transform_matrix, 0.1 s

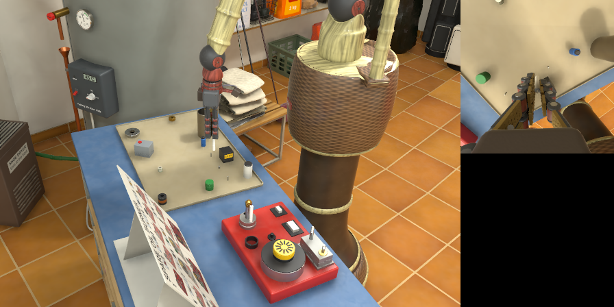R 516 150 130, 0 0 -100, -26 -96 0, 8. Base. Camera 685 1513 997, -14 -81 -57, -99 15 2
matrix: 0.965 -0.263 0.004 0.516 -0.262 -0.965 -0.003 0.150 0.005 0.002 -1.000 0.130; gripper: 0.008
base: 0.000 0.000 0.000

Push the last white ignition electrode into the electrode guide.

matrix: 0.908 -0.418 0.001 0.511 -0.418 -0.908 0.003 0.188 0.000 -0.003 -1.000 0.146; gripper: 0.000
